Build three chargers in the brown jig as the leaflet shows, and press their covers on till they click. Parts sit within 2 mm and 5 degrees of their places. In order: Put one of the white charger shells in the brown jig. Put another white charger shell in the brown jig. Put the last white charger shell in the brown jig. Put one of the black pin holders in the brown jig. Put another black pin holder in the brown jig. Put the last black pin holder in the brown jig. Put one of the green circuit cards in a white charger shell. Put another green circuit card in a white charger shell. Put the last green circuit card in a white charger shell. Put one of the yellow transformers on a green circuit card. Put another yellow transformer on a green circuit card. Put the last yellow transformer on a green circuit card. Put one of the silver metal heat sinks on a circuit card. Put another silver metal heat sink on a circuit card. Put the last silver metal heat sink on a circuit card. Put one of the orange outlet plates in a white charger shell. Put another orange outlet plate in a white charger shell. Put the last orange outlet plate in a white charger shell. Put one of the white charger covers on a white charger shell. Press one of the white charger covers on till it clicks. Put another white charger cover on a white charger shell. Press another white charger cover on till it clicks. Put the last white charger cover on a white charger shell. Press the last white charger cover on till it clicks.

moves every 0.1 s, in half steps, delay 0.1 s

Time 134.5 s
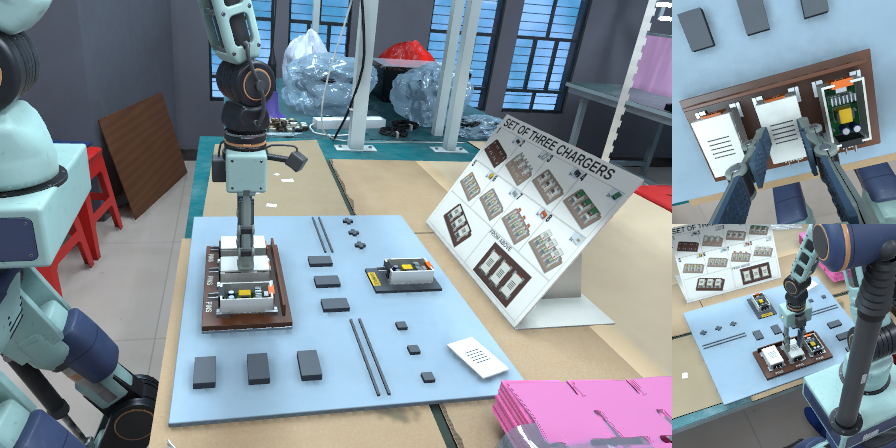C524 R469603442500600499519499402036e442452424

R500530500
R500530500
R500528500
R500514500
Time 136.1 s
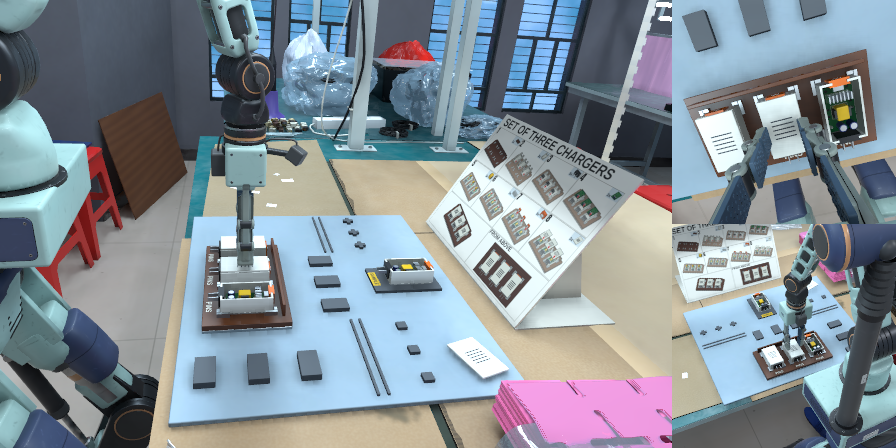C524 R469602442500600499519499402036e440451423

R500520500
R500522500
R500528500
R500530500
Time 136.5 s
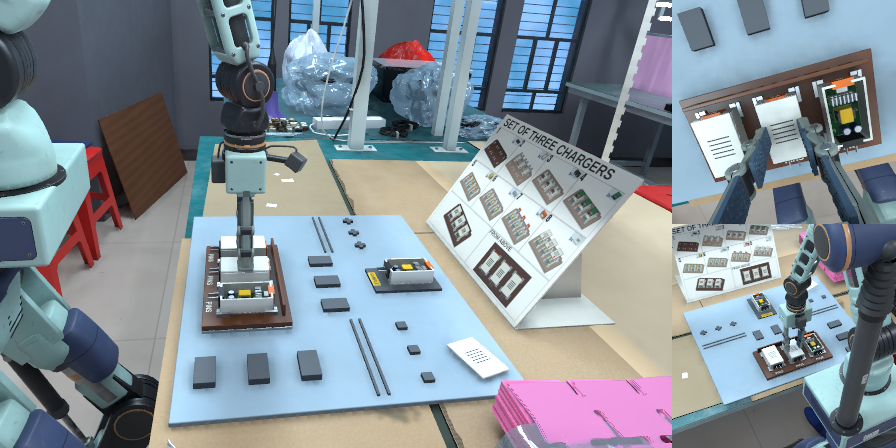C524 R469604442500600499519499402037e443453424

R500528500
R500516500
R500500500
R500490500
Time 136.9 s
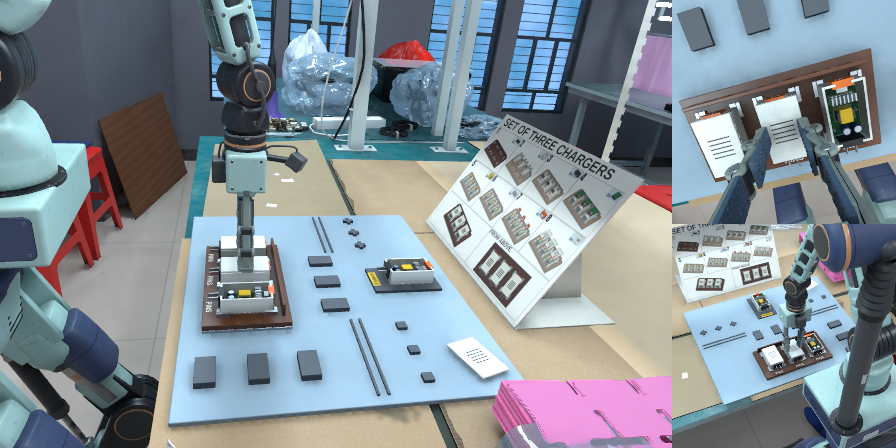C524 R469604442499600499519499402036e442453424

R500482500
R497482499
R500488500
hold
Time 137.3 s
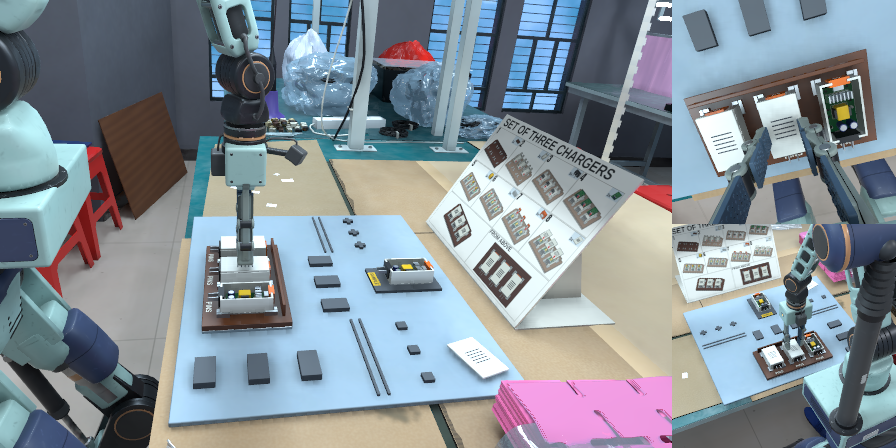C524 R469601442500600499519499402036e440451423

R502498499
hold
R500500500
R502500499
R520496490500504500500e509504484
